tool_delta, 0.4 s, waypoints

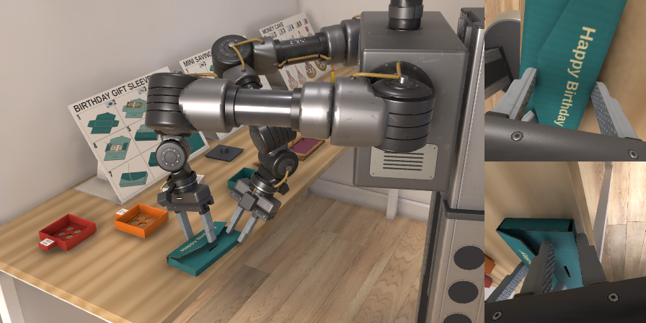R -38 709 1080, -49 86 -12, 75 35 -56, 26. L -124 698 1056, 23 96 -16, -78 28 56, 62. Base. Camera 736, -2 43 90, 100 4 0

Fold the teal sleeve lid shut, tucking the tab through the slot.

R503502506498501501494 L501500499503501501493 B500500500
